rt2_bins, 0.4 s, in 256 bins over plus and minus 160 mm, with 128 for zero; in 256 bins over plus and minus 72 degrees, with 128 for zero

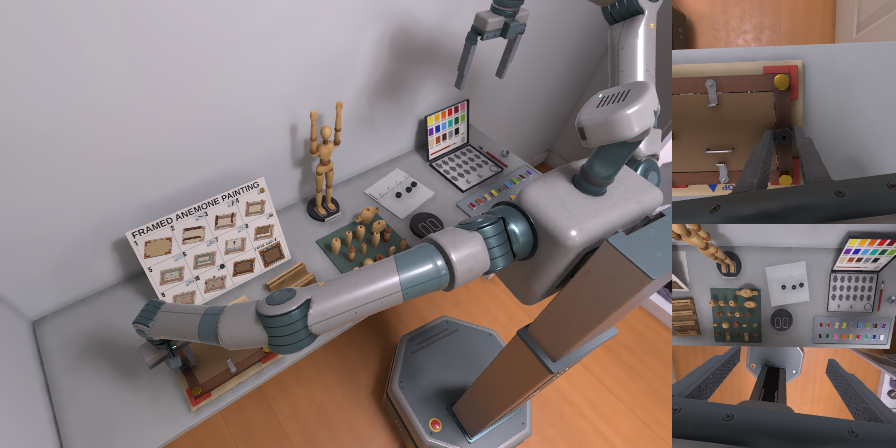R 442 -22 601, 0 0 -100, 0 -100 0, 128. L 298 908 53, 0 0 -100, -24 97 0, 32. Base. Camera -229 780 1132, 56 -33 -76, -46 -89 5

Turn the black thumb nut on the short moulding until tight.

0 128 128 128 128 128 128 0 128 128 128 129 128 116 254 128 128 128
